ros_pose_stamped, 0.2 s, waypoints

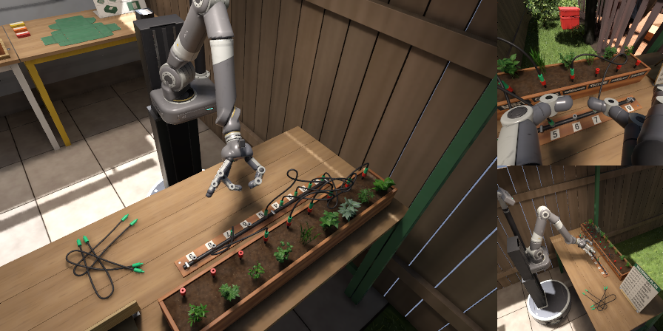R 651 -9 1039, 85 -21 -49, -24 -97 0, 23, tips 0 -24 158, 30 124 157, 0 22 160, -30 125 156. Base. Camera 1258 -405 1873, -59 39 -70, 52 85 4
pose: {position: {x: 0.6505, y: -0.0090, z: 1.0392}, orientation: {x: 0.857, y: -0.106, z: 0.501, w: 0.060}}
gripper: {position: 0.0234}
thumb: {thumb_x: 0.0000, thumb_y: -0.0243, thumb_z: 0.1577}
index: {index_x: 0.0303, index_y: 0.1242, index_z: 0.1573}
middle: {middle_x: 0.0000, middle_y: 0.0224, middle_z: 0.1598}
ring: {ring_x: -0.0303, ring_y: 0.1254, ring_z: 0.1563}
base: {forward: 0.0000, left: 0.0000, turn_left: 0.000}

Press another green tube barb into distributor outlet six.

pose: {position: {x: 0.6242, y: -0.0478, z: 1.0213}, orientation: {x: 0.886, y: -0.126, z: 0.444, w: 0.047}}
gripper: {position: 0.0232}
thumb: {thumb_x: 0.0000, thumb_y: -0.0245, thumb_z: 0.1577}
index: {index_x: 0.0303, index_y: 0.1239, index_z: 0.1575}
middle: {middle_x: 0.0000, middle_y: 0.0227, middle_z: 0.1598}
ring: {ring_x: -0.0303, ring_y: 0.1257, ring_z: 0.1560}
base: {forward: 0.0001, left: 0.0000, turn_left: 0.000}
